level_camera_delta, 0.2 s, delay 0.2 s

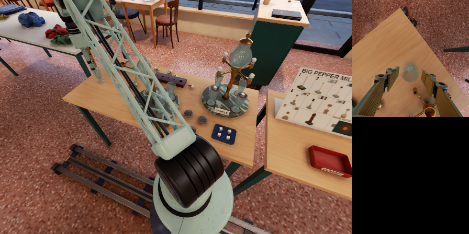R -592 596 938, 0 100 0, -37 0 93, 78. Base. Camera 727, 0 78 62, 100 0 0

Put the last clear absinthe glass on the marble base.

R500513500500500500500
